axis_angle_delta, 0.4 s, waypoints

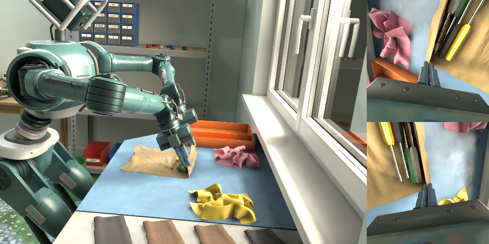R 495 -132 788, 44 1 -90, 90 0 44, 3. L 502 75 788, 44 -1 -90, -90 0 -44, 2. Base. Camera 541 -1229 1242, -6 96 -28, 100 7 6

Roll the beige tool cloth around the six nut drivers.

right position: -1.5 -0.3 -0.5; rotation: -0.02 -1.00 -0.03 7.1; gripper: 0.4
left position: -1.6 0.1 -0.6; rotation: 0.02 -1.00 0.07 6.9; gripper: 0.1
base: 0.0 0.0 0.0
